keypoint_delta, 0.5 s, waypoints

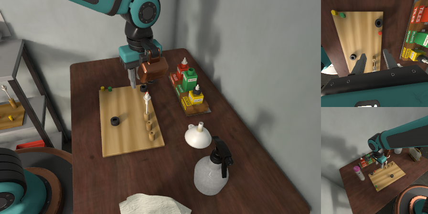R -48 410 533, 0 100 1, 89 -1 45, 49. Camera 522, 1 70 72, 100 -2 0

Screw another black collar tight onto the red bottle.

R417548420527499468470500528
